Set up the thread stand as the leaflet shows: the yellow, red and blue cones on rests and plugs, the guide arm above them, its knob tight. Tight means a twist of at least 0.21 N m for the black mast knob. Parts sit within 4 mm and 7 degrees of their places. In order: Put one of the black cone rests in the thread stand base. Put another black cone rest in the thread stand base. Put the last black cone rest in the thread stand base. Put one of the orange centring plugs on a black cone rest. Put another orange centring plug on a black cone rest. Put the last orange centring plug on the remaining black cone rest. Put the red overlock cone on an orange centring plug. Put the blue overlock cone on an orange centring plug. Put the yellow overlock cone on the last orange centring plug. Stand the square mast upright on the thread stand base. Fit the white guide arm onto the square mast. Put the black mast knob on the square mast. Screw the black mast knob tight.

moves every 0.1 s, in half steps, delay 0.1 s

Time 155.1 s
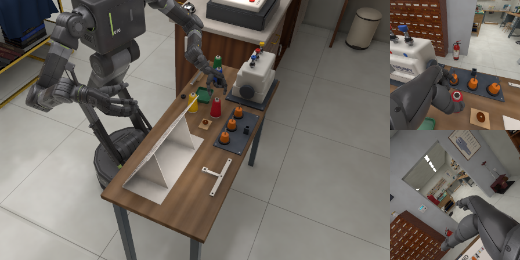C545 R450688476592507538538494408096t515488623i521606624m504606625r487607622l472604602e349734522 L536773584508580440401500487037t515488624i515418625m506456574r490460566l479461559e504739688

hold
L500520500
L500542500
L500552500500502500500
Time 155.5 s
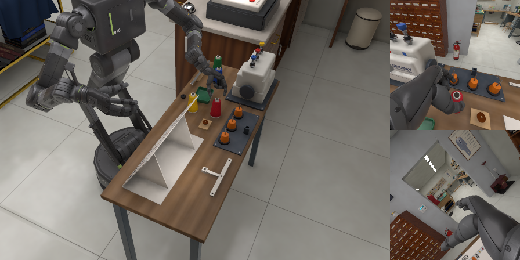C545 R450688476592507538538494408096t515488623i521606624m504606625r487607622l472604602e349734522 L536776584508580440401500487037t515488624i515418625m506456574r490460566l479461559e504739688

L501546503
L501538503e492506499
L499532502e494504498
L500516500
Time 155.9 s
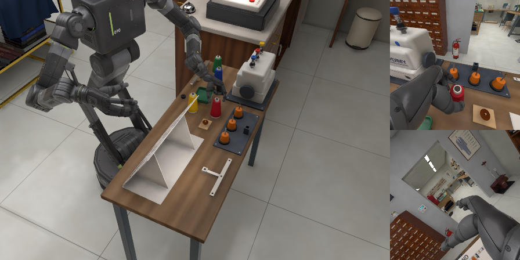C545 R450688476592507538538494408096t515488623i521606624m504606625r487607622l472604602e349734522 L536785584507580440401500488037t515488624i515418625m506456574r490460566l479461559e501742688

L499508502
hold
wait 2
Lt500494500i500505500
hold
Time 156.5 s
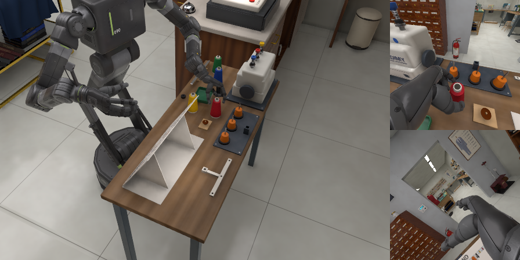C545 R450688476592507538538494408096t515488623i521606624m504606625r487607622l472604602e349734522 L536786584508580440401500488036t515488624i515418625m506456574r490460566l479461559e501742688

Li500505500
Lt500496500i500505500
Lt500497500i500505500
Lt500497500i500505500
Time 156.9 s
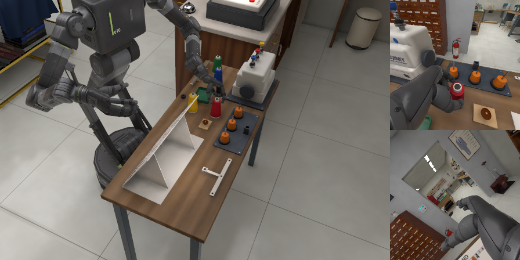C545 R450688476592507538538494408096t515488623i521606624m504606625r487607622l472604602e349734522 L536786584508580440401500488028t515483624i515424626m506456574r490460566l479461559e501742688

Lt500496500i500505500
Li500501500
Li500504499
Lt501491498i501511497m500500498r500499498l500499498
Lt501484496i502518495m500500497r500500497l501500497
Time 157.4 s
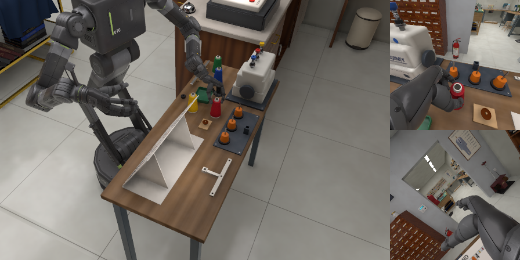C545 R450688476592507538538494408096t515488623i521606624m504606625r487607622l472604602e349734522 L536786584508580440401500488023t515480624i515427626m506456574r490460566l479461559e501742688

Lt501482496i502518496m500500497r500500497l501500497
Lt501481496i502518496m500500497r500500497l501500497
Lm500500497r500500497
Lt501482496m500500497r500500497l500500498
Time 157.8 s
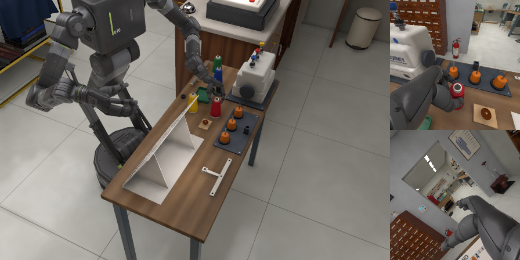C545 R450688476592507538538494408096t515488623i521606624m504606625r487607622l472604602e349734522 L536786584508580440401500488021t515479624i515429625m506456570r490460562l479461556e501742688

Lm500500497r500500497l500500498
hold
L500494500m500500497r500499497l500499498
L502472501
L505446497497502501500m500500497
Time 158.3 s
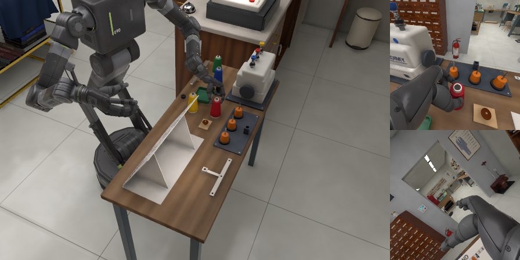C545 R450688476592507538538494408096t515488623i521606624m504606625r487607622l472604602e349734522 L536786584507580440401500488021t515479624i515429625m506456565r490460558l479460553e501742688

L518432485497506501500m500499498r500499499l500499499
L530430466496512501500e537472483
L545430451496516501500
L551432445497520501500r500499499l500499499
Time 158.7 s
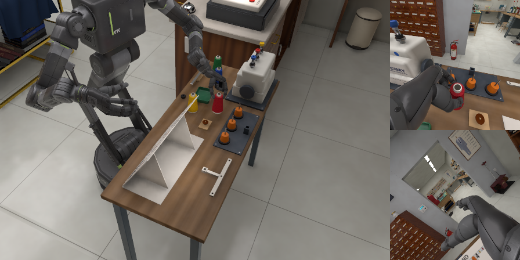C545 R450688476592507538538494408096t515488623i521606624m504606625r487607622l472604602e349734522 L539774580505579439400500492022t515479624i515429625m506456563r490459557l478459551e505739686

L553430439500522500500
L551432439500520500500
L547444439501516498500
L539462445503514499500e528472446
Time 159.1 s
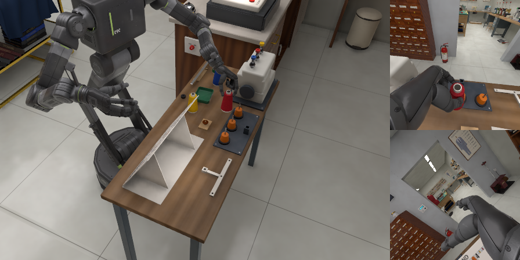C545 R450688476592507538538494408096t515488623i521606624m504606625r487607622l472604602e349734522 L550759566495578438400499507022t515479624i515429625m506455563r490458556l478458551e515731674

L527488461503510499500
L518506476503506499500
L509512492
hold
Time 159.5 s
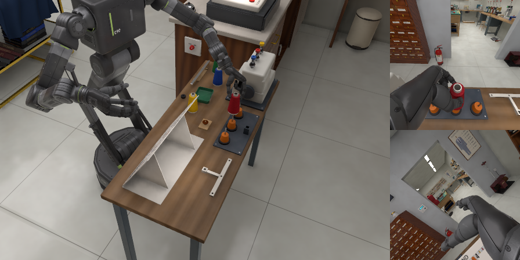C545 R450688475592507538538494408096t515488623i521606624m504606625r487607622l472604602e349734522 L555758558491580440401500514022t515479624i515429625m506455563r490458556l478458551e517728668

hold
L499498504
hold
hold
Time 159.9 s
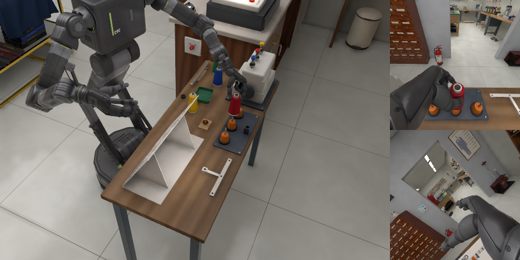C545 R450688476592507538538494408096t515488623i521606624m504606625r487607622l472604602e349734522 L556758559491580440401500514022t515479624i515429625m506455563r490458556l478458551e517728668

hold
L497496503
hold
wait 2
L499524502
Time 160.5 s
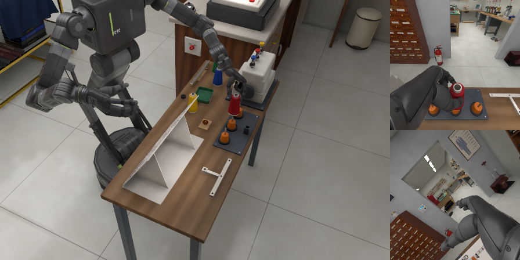C545 R450688476592507538538494408096t515488623i521606624m504606625r487607622l472604602e349734522 L555758559491580440401500514022t515479624i515429625m506455563r490458556l478458551e517729668

L499550502
L499566504
L499560502
L499552502
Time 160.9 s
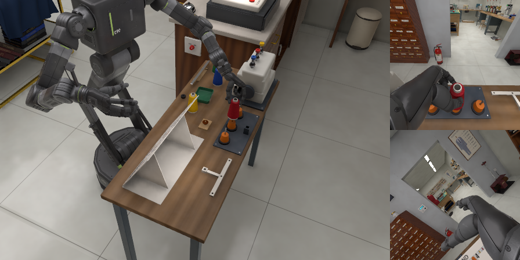C545 R450688476592507538538494408096t515488623i521606624m504606625r487607622l472604602e349734522 L555768559491580440401500514022t515479624i515429625m506455563r490458556l478458551e514733668

L499540502
L499534504e492508498
L499532502e494506498
L499530502
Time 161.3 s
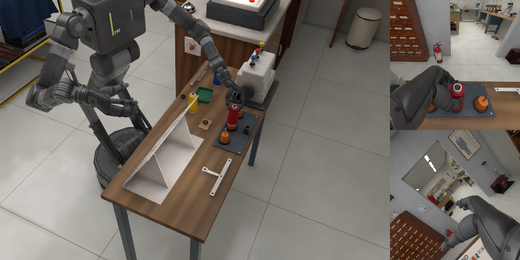C545 R450688476592507538538494408096t515488623i521606624m504606625r487607622l472604602e349734522 L555777559491580440401500514022t515479624i515429625m506455563r490458556l478458551e512735667

L499524502
L499512504
hold
L499498502
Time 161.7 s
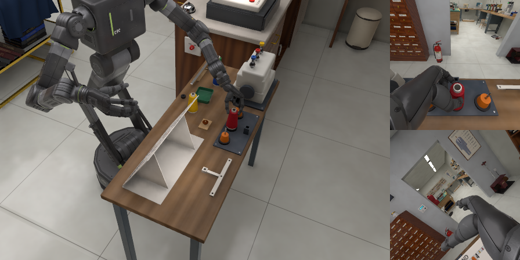C545 R450688475592507538538494408096t515488623i521606624m504606625r487607622l472604602e349734522 L555782559491580440401500514022t515479624i515429625m506455563r490458556l478458551e511736667

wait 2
Lt501491498i501509498
Lt500501500i500501500
Li500499500
Lt500501500i500498500
Lt500501500i500498500
Lt500502500i500498500
Lt500507500i500492500m500501504r500500503l500502503
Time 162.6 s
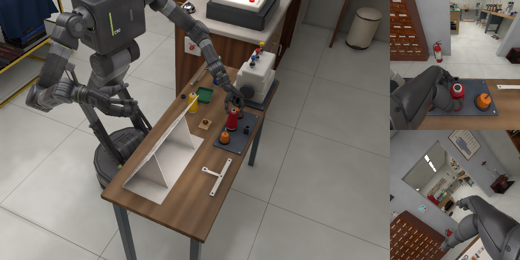C545 R450688476592507538538494408096t515488623i521606624m504606625r487607622l472604602e349734522 L555782559491580440401500514026t515482624i515427625m506455563r490458556l478458551e511736666

Lm500501507r500501504
Lm500502507r500503505l501502506
Lm500500506r500501505l501500504
Lm500500504r500500504l501500502
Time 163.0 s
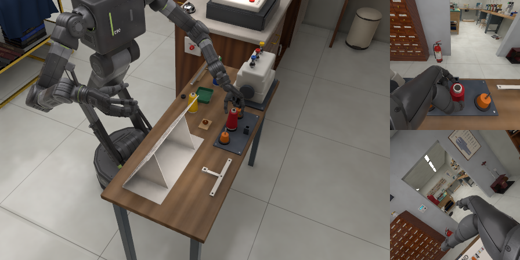C545 R450688476592507538538494408096t515488623i521606624m504606625r487607622l472604602e349734522 L555781559491580440401500514035t515488624i515419625m506457571r490460562l478460556e511736666

Lm500499503r500499503l500500502
Lr500500502
Lr500500502l500500502
hold
hold
Ll500501501
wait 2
L499470502
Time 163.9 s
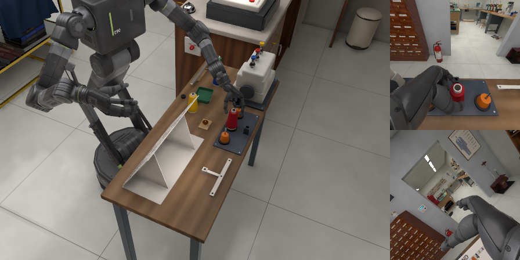C545 R450688476592507538538494408096t515488623i521606624m504606625r487607622l472604602e349734522 L555782559492580440401500514036t515488624i515419625m506456574r490459566l478461559e511736666

L500444506500498500500
L496434524500494500500
L488450549501488503500
L481466580503482503500e500488565
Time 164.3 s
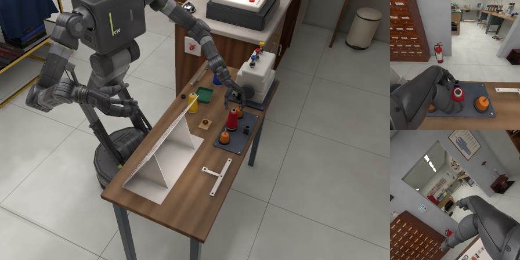C545 R450688475592507538538494408096t515488623i521606624m504606625r487607622l472604602e349734522 L555773560493580440401500512036t515488624i515419625m506456574r490459566l478461560e513734669

L476478601505476504500e495488580
L473486615505470504500e487490586
L472494619505468504500e483490585
L475494618506466502500e480484582
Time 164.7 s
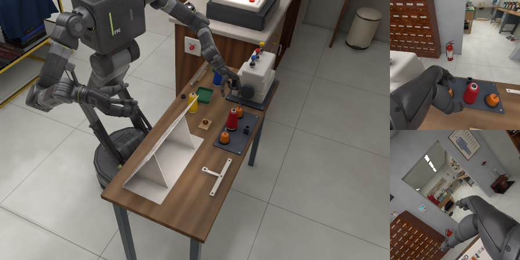C545 R450688476592507538538494408096t515488623i521606624m504606625r487607622l472604602e349734522 L551768579501581442400498496036t515488624i515419625m506456574r490459566l478461560e512732684

L478496619506464502500e479480577
L481494618504462501500e480474575
L480498620503462499500
L483496618501464498500
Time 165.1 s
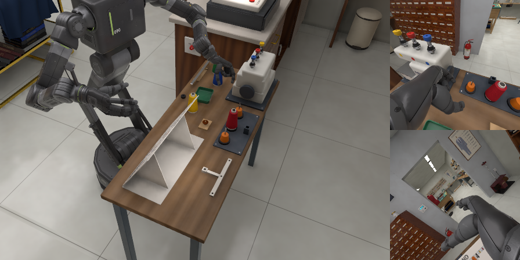C545 R450688476592507538538494408096t515488623i521606624m504606625r487607622l472604602e349734522 L546767606516583447405497468036t515488624i515419625m506456574r490459566l478461560e506727704

L485498619501464498500
L487500620499464497500
L487504618499464496500e488430563
L488510616499468496500e492418556
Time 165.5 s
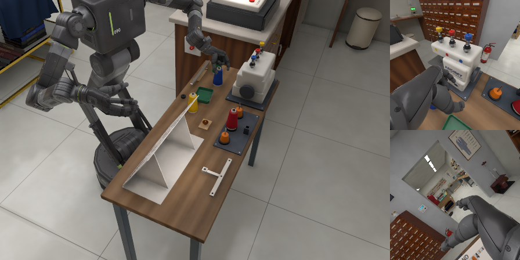C545 R450688476592507538538494408096t515488623i521606624m504606625r487607622l472604602e349734522 L544767627528583451415498448036t515488624i515419625m506456574r490459566l478461560e503719715

L491516606497472497500
L493526580497478497500
L497532549499486497500
L499526523500492500500
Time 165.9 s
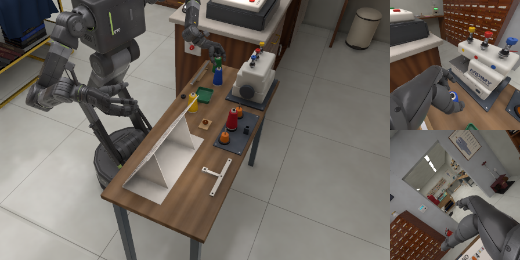C545 R450688476592507538538493408096t515488623i521606624m504606625r487607622l472604602e349734522 L542771649540580457427500431036t515488624i515419625m506456574r490459566l478461560e501704724

hold
hold
L500498500
hold
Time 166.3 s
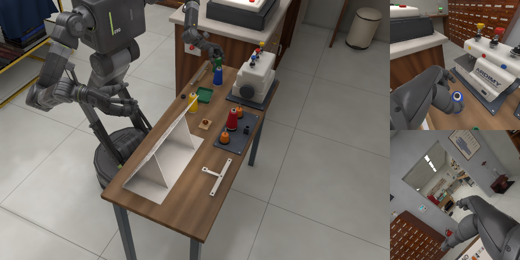C545 R450688476592507538538494408096t515488623i521606624m504606625r487607622l472604602e349734522 L542773651541580457429499430036t515488624i515419625m506456574r490459566l478461560e501705725

L500510500
L499532497
L499548496502500501500
L499550496
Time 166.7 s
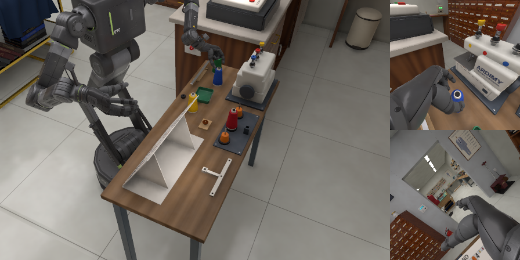C545 R450688476592507538538494408096t515488623i521606624m504606625r487607622l472604602e349734522 L541778651541581458429500430036t515488624i515419625m506456574r490459566l478461560e499710724

L501542498
L500536500
L500524500
hold
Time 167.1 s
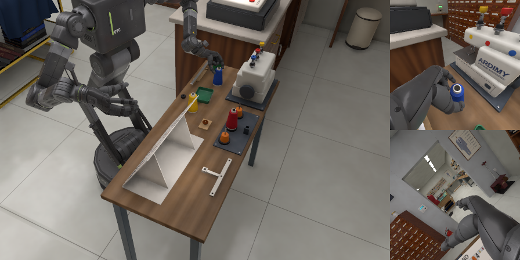C545 R450688476592507538538494408096t515488623i521606624m504606625r487607622l472604602e349734522 L541786650541581458429500430036t515488624i515419625m506456574r490459566l478461560e497715723

L500502500
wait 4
L503500499
L503500497
hold
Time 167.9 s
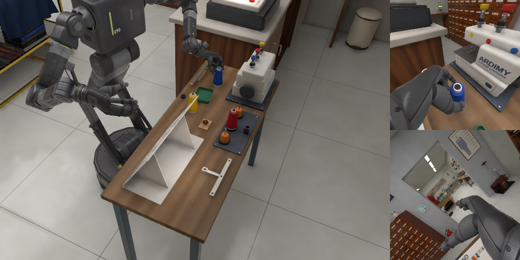C545 R450688476592507538538494408096t515488623i521606624m504606625r487607622l472604602e349734522 L542787650541581458429500430036t515488624i515419625m506456574r490459566l478461560e497716723

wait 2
Lt500495500i500505500
hold
Lt500495500i500505500
Lt500496500i500505500
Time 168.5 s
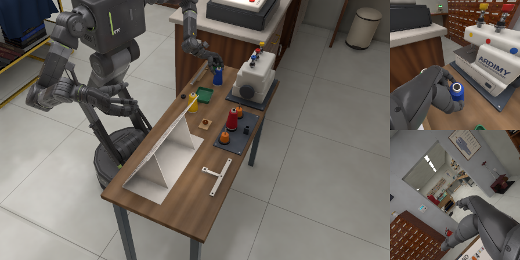C545 R450688476592507538538494408096t515488623i521606624m504606625r487607622l472604602e349734522 L542786650541581458429500430031t515485624i515423625m506456574r490459566l478461560e497716723

Lt500496500i500505500
Lt500496500i500505500
Lt500496500i500505500
Lt500501500i500501500
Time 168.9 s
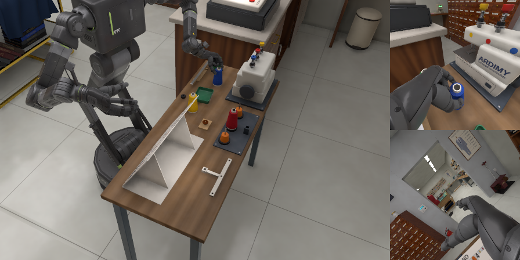C545 R450688476592507538538494408096t515488623i521606624m504606625r487607622l472604602e349734522 L542786650541581458429500430024t515481624i515428626m506456574r490459566l478461560e497716723

Lt501494499i501507499r500500499l501500499
Lt501486498i502514497m500500497r500500497l501500497
Lt501481496i502519495
Lm500500497r500500497l501500497
Lt501480496i502519495m500500497r500500497l501499497
Lm500500497
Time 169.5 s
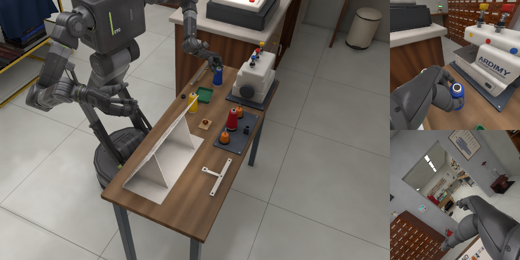C545 R450688476592507538538494408096t515488623i521606624m504606625r487607622l472604602e349734522 L542786650541581458429500430021t515479624i515429625m506456571r491460563l479461556e497716723

Lm500500497r499500497l500500498
Lm500500497r499500497l500500498
hold
L500494500m500500497r500499498l500499498
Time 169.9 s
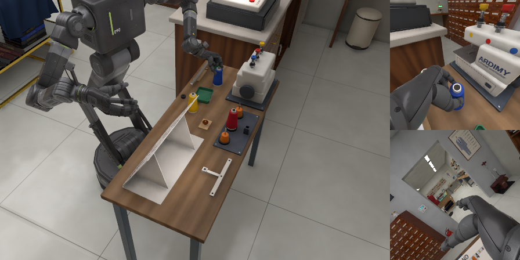C545 R450688476592507538538494408096t515488623i521606624m504606625r487607622l472604602e349734522 L542786650541581458429500430021t515479625i515429625m506456566r490460559l479460553e497716723

L501474498
L500452494498502499500
L501444471498506499500t502481495m500499498r500499499l500499499
L499450445497510501500
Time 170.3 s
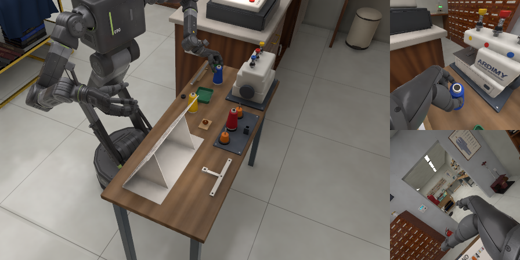C545 R450688476592507538538494408096t515488623i521606624m504606625r487607622l472604602e349733522 L542780649541581457428500430021t515479625i515429625m506456564r490459557l479460552e498713723

L498460415495514503500e512538468
L497466398492518504500r500499499l500499500
L498472388492520504500
L498476388493520502500
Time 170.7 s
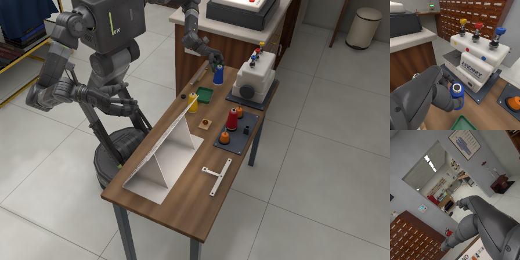C545 R450688476592507538538494408096t515488623i521606624m504606625r487607622l472604602e349734522 L541773632534580450421496438022t515479624i515429625m506455563r490458556l478458551e501723715

L497478386494522500500
L496478387496524501500e516548423
L496478387496524501500e519538422
L497478386496524501500e520532418
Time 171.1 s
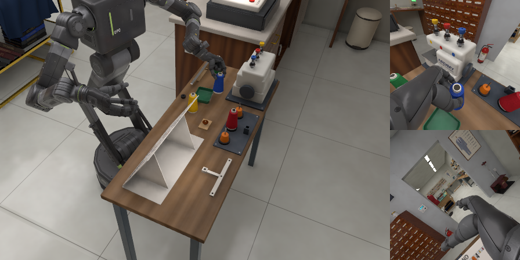C545 R450688476592507538538494408096t515488623i521606624m504606625r487607622l472604602e349734522 L540768608525578443413493452022t515479624i515429625m506455563r490457556l478458551e504734699

L496478387496524499500e519528416
L498474388499524497500e519520414
L500474389499524496500e518512411
L505472388501524496500
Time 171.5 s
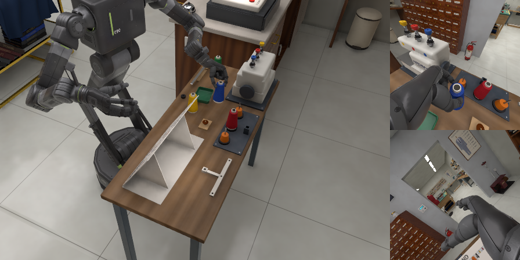C545 R450688476592507538538494408096t515488623i521606624m504606625r487607622l472604602e349734522 L539764584516577439406493467022t515479624i515429625m506455563r490457556l478458551e507738681

L507474389501524496500
L508472389503524497500
L510472390503522497500
L515474389504520495500e515476402
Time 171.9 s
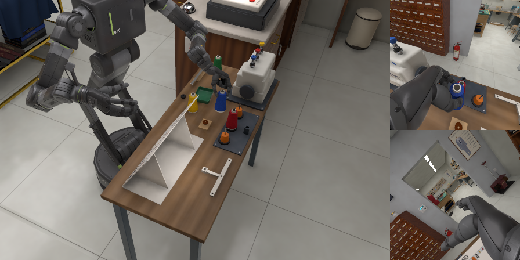C545 R450688476592507538538494408096t515488623i521606624m504606625r487607622l472604602e349734522 L540759561508578438401496483022t515479624i515429625m506455563r490457556l478458551e510737661

L517480394504518495500e510470404
L517488402506516496500e504472411
L513504428503512497500e494482433
L510518457503506499500e492494460
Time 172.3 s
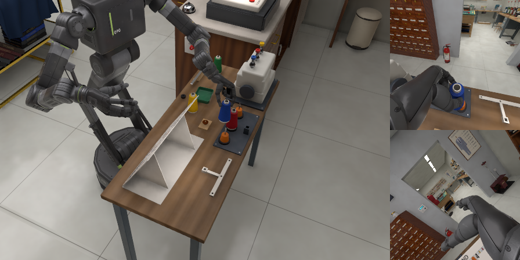C545 R450688475592507538538494408096t515488623i521606624m504606625r487607622l472604602e349734522 L543756539502580441400500496022t515479624i515429625m506455563r490457556l478458551e511732644

L505516485501502498500e495498484
L503506499
hold
hold
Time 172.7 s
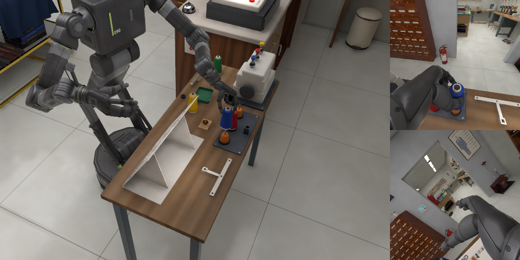C545 R450688476592507538538494408096t515488623i521606624m504606625r487607622l472604602e349734522 L544758535502581441400501498022t515479624i515429625m506455563r490457556l478458551e511732642

hold
hold
hold
L498498506
hold
